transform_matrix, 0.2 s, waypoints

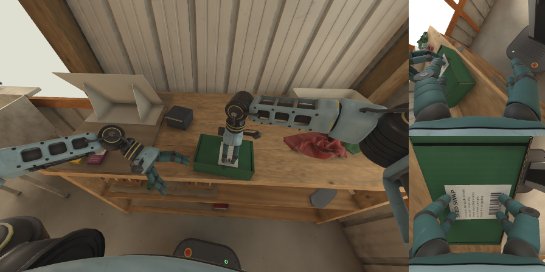R 470 -28 944, 1 0 -100, -100 1 -1, 81, tips 19 -52 131, 19 45 132, -19 45 132, -19 -48 131. L 324 154 961, -10 -81 -58, -59 52 -62, 112, tips 19 66 131, 19 -66 131, -19 -66 131, -19 66 131. Base. Head 10 48. Camera 131 15 1398, 66 12 -74, 17 -98 0
right matrix: -0.008 -1.000 0.007 0.470 -1.000 0.008 0.001 -0.028 -0.001 -0.007 -1.000 0.944; gripper: 0.081; thumb: 0.019 -0.052 0.131; index: 0.019 0.045 0.132; middle: -0.019 0.045 0.132; ring: -0.019 -0.048 0.131
left matrix: -0.803 -0.588 -0.098 0.324 -0.282 0.519 -0.807 0.154 0.525 -0.620 -0.583 0.961; gripper: 0.112; thumb: 0.019 0.066 0.131; index: 0.019 -0.066 0.131; middle: -0.019 -0.066 0.131; ring: -0.019 0.066 0.131
base: 0.000 0.000 0.000
head: 0.175 0.837

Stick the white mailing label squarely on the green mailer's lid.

right matrix: -0.010 -0.998 -0.056 0.481 -0.999 0.007 0.051 -0.039 -0.051 0.056 -0.997 0.991; gripper: 0.077; thumb: 0.019 -0.051 0.131; index: 0.019 0.051 0.132; middle: -0.019 0.051 0.132; ring: -0.019 -0.051 0.131
left matrix: -0.804 -0.587 -0.097 0.325 -0.283 0.520 -0.806 0.154 0.523 -0.621 -0.584 0.961
